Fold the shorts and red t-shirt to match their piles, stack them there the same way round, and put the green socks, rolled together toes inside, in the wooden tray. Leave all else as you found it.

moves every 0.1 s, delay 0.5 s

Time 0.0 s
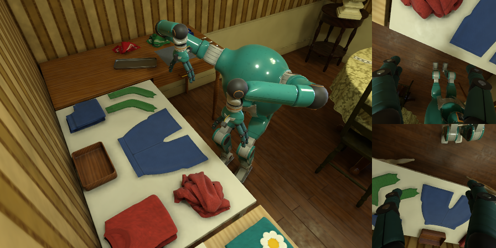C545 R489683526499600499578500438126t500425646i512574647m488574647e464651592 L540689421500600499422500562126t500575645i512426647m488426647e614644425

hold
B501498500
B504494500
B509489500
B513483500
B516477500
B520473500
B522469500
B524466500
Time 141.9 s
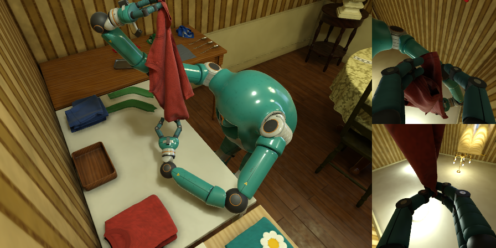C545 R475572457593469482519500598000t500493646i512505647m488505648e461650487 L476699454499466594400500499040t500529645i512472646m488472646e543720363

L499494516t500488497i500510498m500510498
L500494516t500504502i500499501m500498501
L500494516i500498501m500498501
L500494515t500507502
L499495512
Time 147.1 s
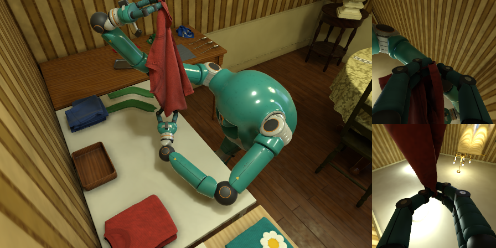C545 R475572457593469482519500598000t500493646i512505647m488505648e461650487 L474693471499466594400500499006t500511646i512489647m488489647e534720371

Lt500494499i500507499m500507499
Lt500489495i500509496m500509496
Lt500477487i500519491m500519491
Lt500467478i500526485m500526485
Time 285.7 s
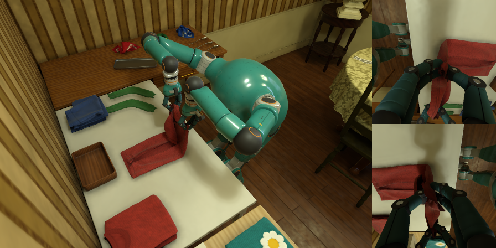C545 R480698474501600491586504551000t500488645i512500646m488501647e449648548 L500700446493600506414497449000t500524643i512508642m488509642e545654381

R504500502 L504500503 B505500500
R503500501 L503500502 B504500500
R502500501
R502500501 L502499501 B501500500
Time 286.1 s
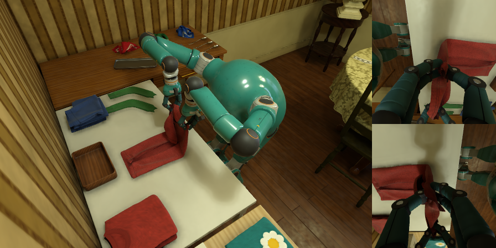C545 R480698474501600491586503551000t500488645i512500646m488501647e447648547 L500700446493600506414497449000t500524643i512508642m488509642e543654379

R501500501
L500500500
hold
hold
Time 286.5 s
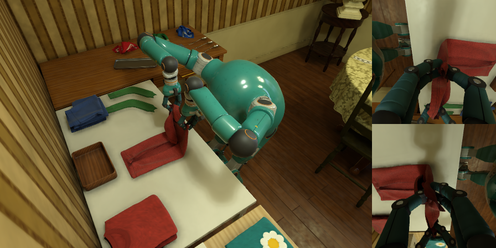C545 R480698474501600491586503551000t500488645i512500646m488501647e446648546 L499700446493600506414497449000t500524643i512508642m488509642e542653379

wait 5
R496497497 L496497497
R490494494 L490494494
R485492491501500499500 L485491491500500499500
R482491489 L482490490501500499500
R480491488500500499500 L481491489501500499500
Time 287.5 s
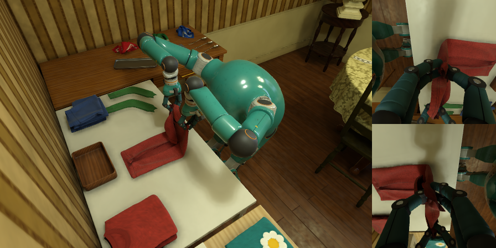C545 R480698474501600491586503551000t500488645i512500646m488501647e445648546 L500700446493600506414497449000t500524643i512508642m488509642e542653378

R480492488500499499500 L480493488
R480495488501499499500e500500493 L479495488500500499500
R479497487501500499500 L479497487
R478499487501500498500 L480499487501500498500
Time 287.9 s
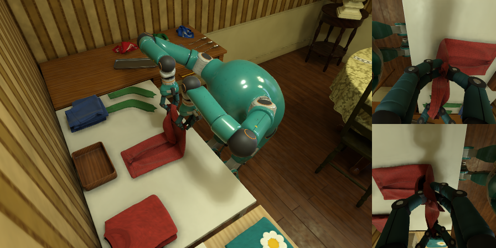C545 R475695471502600492586502551000t500488645i512500646m488501647e445648544 L495697443494600506414498449000t500524643i512508642m488509642e541653379

R479502487501500498500 L479501487501500497500
R479504487501500498500 L479503487501500498500
R479504488501500498500 L479504488502500498500
R480504487501500498500 L480504488502500498500
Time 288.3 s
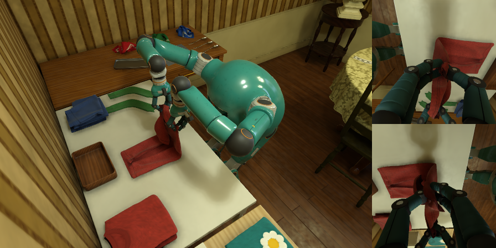C545 R466692466505600493586500551000t500488645i512500646m488501647e445649541 L486694438495600507414500449000t500524643i512508642m488509642e538654380

R480505487501500498500e501503487 L479505488501500498500
R480508488501500498500e501503487 L480507488501500498500
R480509488501500498500 L481509488501500498500
R481512489502501498500 L481511488501500498500
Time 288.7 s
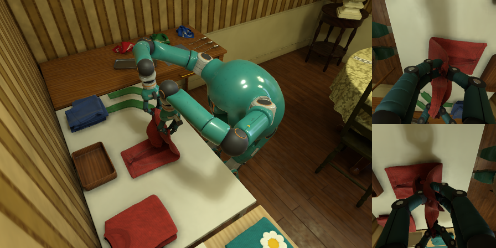C545 R457693461508600495586496551000t500488645i512500646m488501647e444652536 L477695432499600509414504449000t500524643i512508642m488508642e534657382

R482513489501500498500 L482513490501500498500
R483515490501500498500 L483514490501500498500
R483515490501500498500 L484515490501500498500
R484516490501500499500 L484516490501500499500
